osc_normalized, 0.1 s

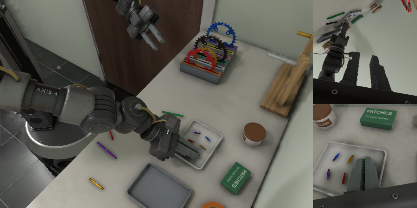R 633 -619 20, 76 -23 -60, -29 -96 0, 4. L 565 -289 142, 41 -89 -17, 69 19 70, 20. Camera 527 -906 594, 3 63 -78, 100 -8 -3

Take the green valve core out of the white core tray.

[-0.005, 0.033, 0.079, 0.000, 0.000, 0.000, 1.00, 0.010, 0.009, -0.008, 0.058, -0.127, -0.028, 0.64]
